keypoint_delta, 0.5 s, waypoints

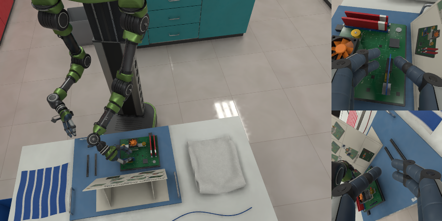R -591 1302 720, 33 61 -72, -67 69 27, 16, tips 0 -17 145, 12 16 147, -12 16 147. L -257 1383 611, 76 64 16, 18 3 -98, 23, tips 0 21 146, 12 -19 147, -12 -20 147. Base. Camera 2247, -2 83 56, 100 3 0

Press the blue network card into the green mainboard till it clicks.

R500500500497503502503497500t500500500i500500500m500500499 L526442705453494374484524360t500501500i500500500m500500499 B500500500
